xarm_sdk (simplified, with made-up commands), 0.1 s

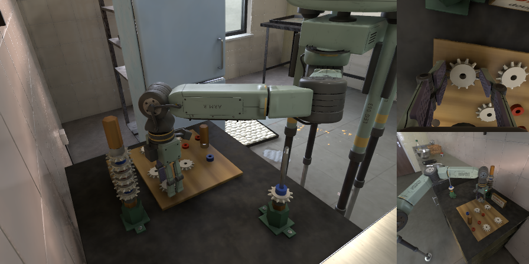R 800 -132 39, 0 0 -100, -8 -100 0, 53. Base. Camera 1101 343 525, -57 -64 -51, -73 69 -5
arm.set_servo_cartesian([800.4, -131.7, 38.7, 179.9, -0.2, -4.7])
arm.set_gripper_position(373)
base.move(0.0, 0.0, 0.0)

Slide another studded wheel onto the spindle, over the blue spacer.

arm.set_servo_cartesian([797.4, -126.7, 73.7, 179.9, -0.2, -4.7])
arm.set_gripper_position(339)
